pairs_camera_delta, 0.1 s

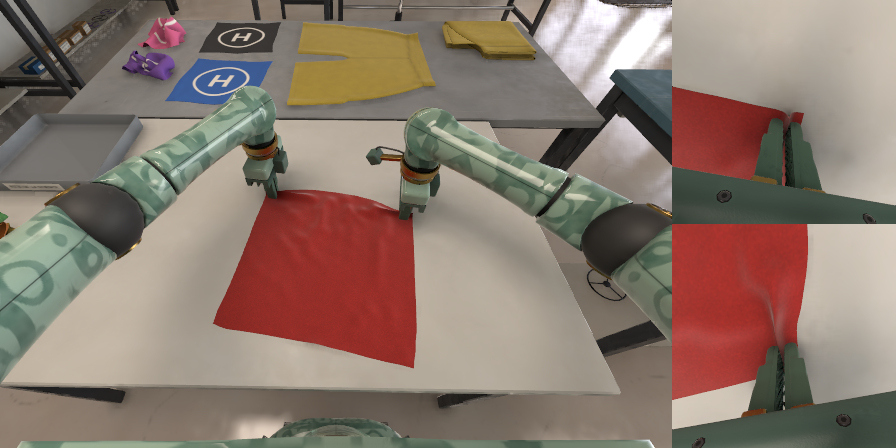R 151 -26 640, 0 58 81, 17 -80 57, 4. L -147 -76 677, 0 58 81, 17 -80 58, 5. Base. Head 0 54. Camera 516, 0 -59 -81

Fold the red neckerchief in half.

R: position x=+0 y=+3 z=+3 rotation rx=-0.1 ry=+0.0 rz=+0.1 grip=-4 | L: position x=-1 y=+2 z=+3 rotation rx=-0.6 ry=+0.0 rz=+0.0 grip=-5 | base forward=+0 left=+0 turn_left=+0.0
